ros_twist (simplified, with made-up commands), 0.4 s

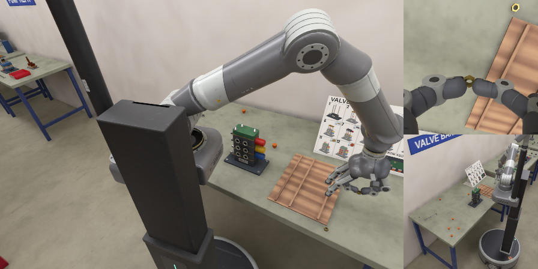R 254 -557 132, 1 -1 -100, -3 100 -1, 6, tips 0 -17 158, 30 95 176, 0 12 160, -30 95 176. Base. Camera -457 -360 860, 71 40 -59, 41 -90 -12

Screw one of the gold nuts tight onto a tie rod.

twist: {linear: {x: 0.080, y: 0.246, z: 0.091}, angular: {x: 0.00, y: 0.01, z: 0.10}}
gripper: {position: 0.000}
thumb: {thumb_x: 0.000, thumb_y: 0.000, thumb_z: 0.000}
index: {index_x: 0.000, index_y: 0.000, index_z: 0.000}
middle: {middle_x: 0.000, middle_y: 0.000, middle_z: 0.000}
ring: {ring_x: 0.000, ring_y: 0.000, ring_z: 0.000}
cmd_vel: {linear: {x: 0.000, y: 0.000}, angular: {z: 0.000}}
